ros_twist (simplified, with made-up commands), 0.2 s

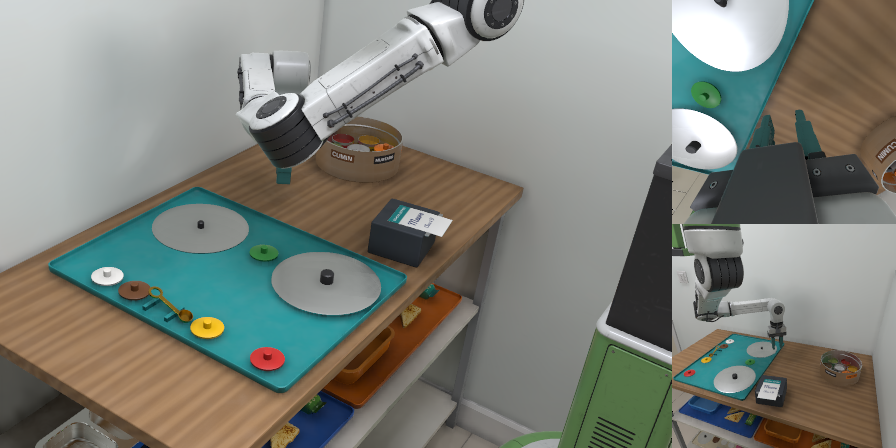R 695 -10 110, 0 0 -100, 63 -78 0, 32. Base. Camera -203 1237 893, 45 -74 -50, -82 -56 10

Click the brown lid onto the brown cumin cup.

twist: {linear: {x: 0.014, y: 0.232, z: -0.003}, angular: {x: 0.00, y: 0.00, z: 0.00}}
gripper: {position: 0.032}
cmd_vel: {linear: {x: 0.000, y: 0.000}, angular: {z: 0.00}}
